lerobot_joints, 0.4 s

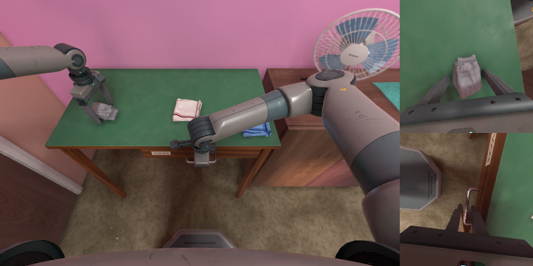R joints 75 16 -108 116 58 -80 17, 460 -5 49, 15 0 -99, 99 0 15, 27. L joints 93 50 -116 81 96 -67 -71, 661 419 121, 0 0 -100, -98 19 0, 104. Torso joints 690. Base. Head 0 54. Camera 129 2 710, 58 0 -82, 0 -100 0
{"right_j1.pos": 75.4, "right_j2.pos": 15.9, "right_j3.pos": -108.3, "right_j4.pos": 116.4, "right_j5.pos": 58.2, "right_j6.pos": -79.7, "right_j7.pos": 17.1, "right_grip.pos": 21, "left_j1.pos": 92.9, "left_j2.pos": 49.5, "left_j3.pos": -115.8, "left_j4.pos": 81.3, "left_j5.pos": 95.7, "left_j6.pos": -66.7, "left_j7.pos": -70.5, "left_grip.pos": 81, "t1.pos": 689.9, "forward.pos": 0.0, "left.pos": 0.0, "turn_left.pos": 0.0, "pan.pos": 0.1, "tilt.pos": 54.4}

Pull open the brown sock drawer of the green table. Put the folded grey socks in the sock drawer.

{"right_j1.pos": 73.8, "right_j2.pos": 15.6, "right_j3.pos": -109.4, "right_j4.pos": 114.5, "right_j5.pos": 56.1, "right_j6.pos": -78.7, "right_j7.pos": 16.6, "right_grip.pos": 8, "left_j1.pos": 92.9, "left_j2.pos": 49.5, "left_j3.pos": -115.8, "left_j4.pos": 81.4, "left_j5.pos": 95.5, "left_j6.pos": -66.7, "left_j7.pos": -70.3, "left_grip.pos": 42, "t1.pos": 689.8, "forward.pos": 0.1, "left.pos": 0.1, "turn_left.pos": 0.0, "pan.pos": 0.1, "tilt.pos": 54.4}
